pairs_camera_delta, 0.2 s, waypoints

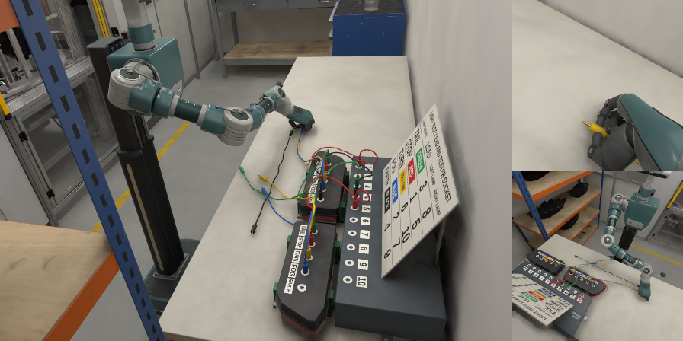R 192 -172 1659, 10 62 78, 99 -6 -8, 0, tips 18 36 103, 21 57 105, 6 44 71, -10 40 63, -21 39 57. Base. Camera 788, -10 -83 -55

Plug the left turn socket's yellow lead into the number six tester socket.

position x=+0 y=+3 z=+2 rotation rx=+0.0 ry=+0.0 rz=+0.2 thumb thumb_x=+1 thumb_y=+15 thumb_z=-6 index index_x=+0 index_y=-13 index_z=-7 middle middle_x=+0 middle_y=+0 middle_z=-4 ring ring_x=+0 ring_y=+0 ring_z=-4 little little_x=+0 little_y=+1 little_z=-3 | base forward=+0 left=+0 turn_left=+0.0
